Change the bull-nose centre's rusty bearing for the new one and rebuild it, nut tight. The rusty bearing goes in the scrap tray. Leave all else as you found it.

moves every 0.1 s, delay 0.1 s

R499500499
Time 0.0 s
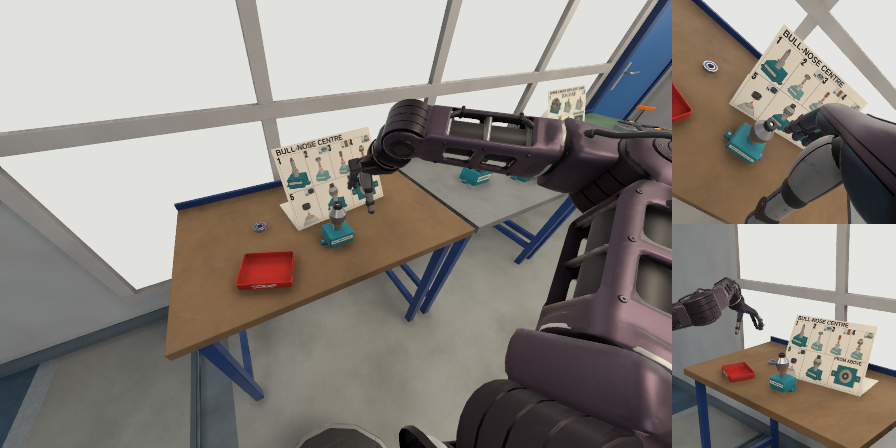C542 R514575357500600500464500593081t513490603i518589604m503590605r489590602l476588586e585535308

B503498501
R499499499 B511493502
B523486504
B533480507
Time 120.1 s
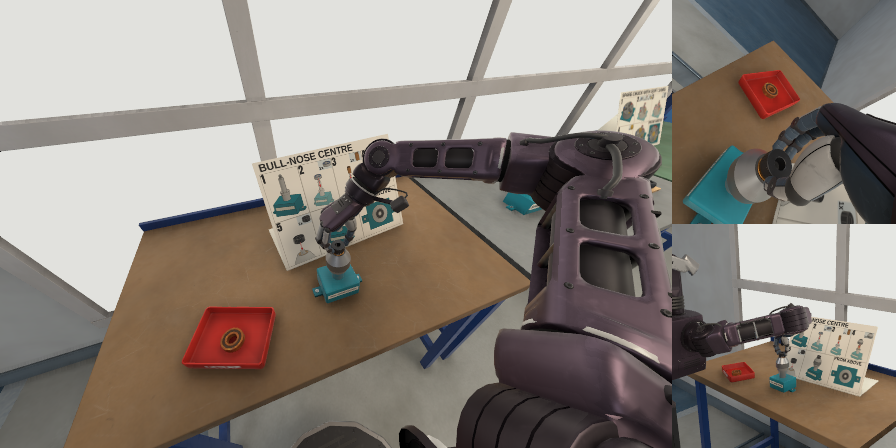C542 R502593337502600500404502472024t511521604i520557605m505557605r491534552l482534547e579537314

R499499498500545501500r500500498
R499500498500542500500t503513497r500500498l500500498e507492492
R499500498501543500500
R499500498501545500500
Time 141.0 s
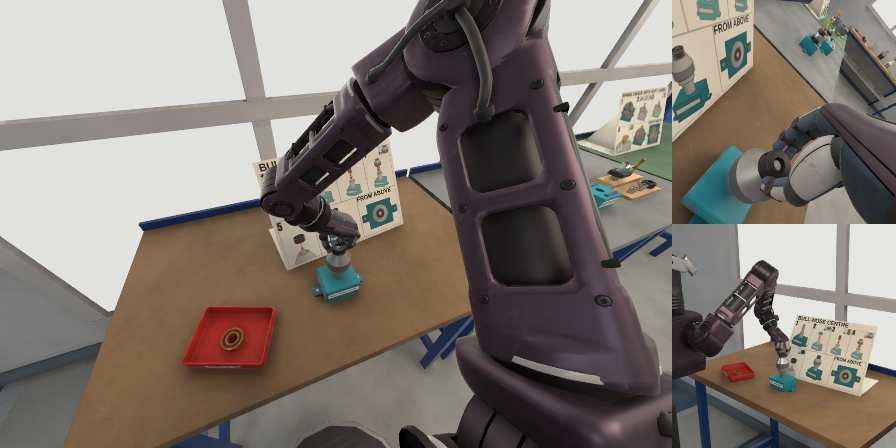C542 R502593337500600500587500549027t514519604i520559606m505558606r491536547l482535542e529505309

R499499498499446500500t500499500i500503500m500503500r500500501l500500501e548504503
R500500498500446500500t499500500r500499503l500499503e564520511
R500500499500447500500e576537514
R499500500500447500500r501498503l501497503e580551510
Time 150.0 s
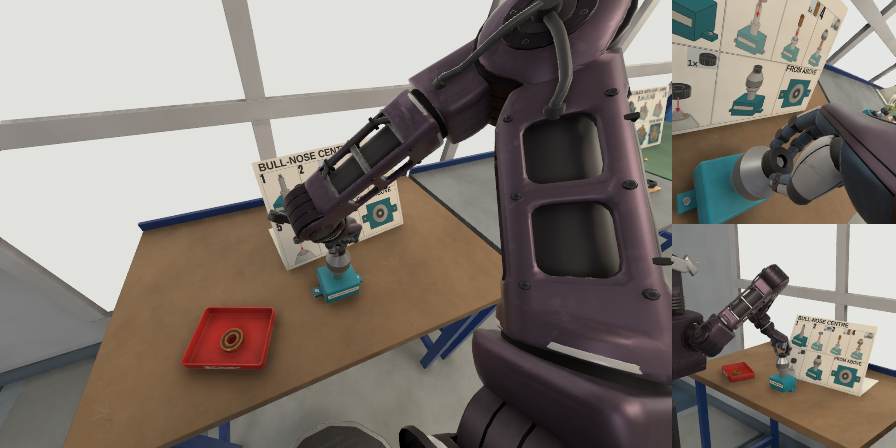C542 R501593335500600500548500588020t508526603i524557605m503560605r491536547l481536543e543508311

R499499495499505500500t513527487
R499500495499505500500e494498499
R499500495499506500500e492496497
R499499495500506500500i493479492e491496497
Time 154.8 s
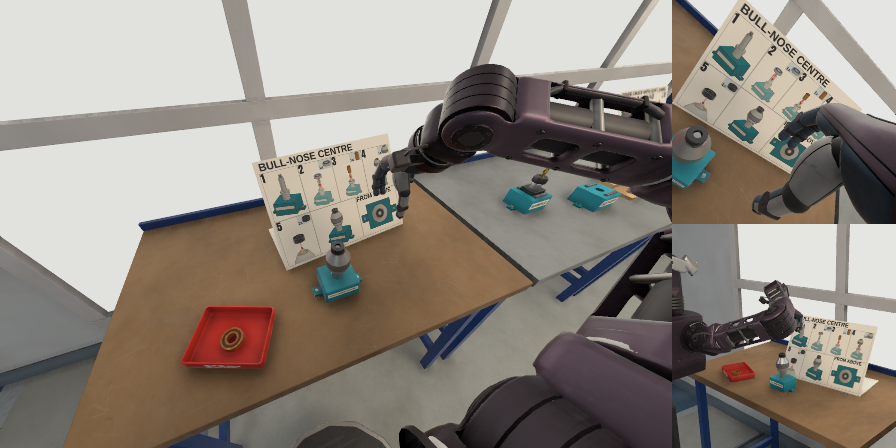C542 R525563337500600500465500594060t513503605i520575605m505575605r492534555l481534549e597531293

done
